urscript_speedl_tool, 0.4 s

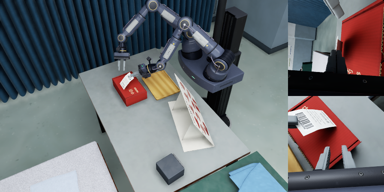R -234 1206 1454, -8 81 -58, -99 0 14, 25. L -151 1198 1367, -92 39 0, 38 90 19, 0. Base. Camera 2132, -4 72 69, 100 6 0

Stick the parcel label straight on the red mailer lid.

speedl(in_tool([0.000, 0.000, 0.000, 0.00, 0.00, 0.00]), a=5) # right
rq_move(197) # right
speedl(in_tool([0.000, 0.000, 0.000, 0.00, 0.00, 0.00]), a=5) # left
rq_move(254) # left
set_base([0.000, 0.000, 0.000])
